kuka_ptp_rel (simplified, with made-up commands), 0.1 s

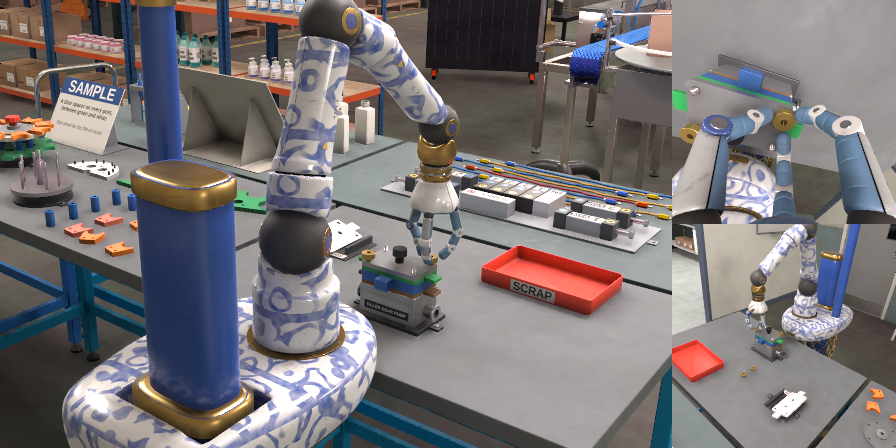R joints -23 16 -29 121 11 46 88, 431 -21 140, -1 0 -100, -20 -98 0, 29, tips 0 -23 147, 19 12 147, -19 11 146. Torso joints 579. Base. Camera -877 -813 784, 73 58 -36, 62 -79 1

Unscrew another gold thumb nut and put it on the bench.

PTP_REL {A1 -1.93, A2 0.57, A3 -2.35, A4 0.00, A5 1.21, A6 0.01, A7 11.61}
GRIP(29.4)
